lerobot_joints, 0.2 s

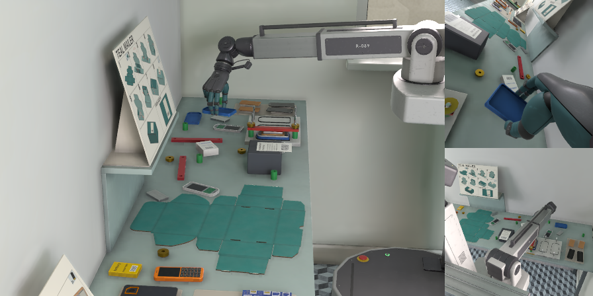R joints 8 84 214 37 -80 -87, 748 19 119, -1 0 -100, 29 96 0, 54, tips 16 12 122, 24 81 123, 7 80 123, -8 28 65, -17 30 57. Torso joints 697. Base. Camera 271 2451 941, 17 -91 -37, -98 -19 0
{"j1.pos": 7.8, "j2.pos": 83.5, "j3.pos": 214.1, "j4.pos": 37.3, "j5.pos": -80.0, "j6.pos": -86.5, "grip.pos": 58, "thumb_x.pos": 15.7, "thumb_y.pos": 11.9, "thumb_z.pos": 122.4, "index_x.pos": 23.5, "index_y.pos": 80.7, "index_z.pos": 122.9, "middle_x.pos": 6.6, "middle_y.pos": 80.4, "middle_z.pos": 123.1, "ring_x.pos": -8.0, "ring_y.pos": 28.1, "ring_z.pos": 64.9, "little_x.pos": -17.0, "little_y.pos": 30.5, "little_z.pos": 56.8, "t1.pos": 696.8, "forward.pos": 0.0, "left.pos": 0.0, "turn_left.pos": 0.0}

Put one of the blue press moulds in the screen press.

{"j1.pos": 8.0, "j2.pos": 84.5, "j3.pos": 211.4, "j4.pos": 37.2, "j5.pos": -81.3, "j6.pos": -86.6, "grip.pos": 42, "thumb_x.pos": 16.5, "thumb_y.pos": 30.1, "thumb_z.pos": 119.2, "index_x.pos": 23.3, "index_y.pos": 72.3, "index_z.pos": 123.3, "middle_x.pos": 6.3, "middle_y.pos": 68.6, "middle_z.pos": 120.8, "ring_x.pos": -8.2, "ring_y.pos": 28.3, "ring_z.pos": 64.2, "little_x.pos": -16.5, "little_y.pos": 30.4, "little_z.pos": 58.3, "t1.pos": 696.9, "forward.pos": 0.0, "left.pos": 0.0, "turn_left.pos": 0.0}
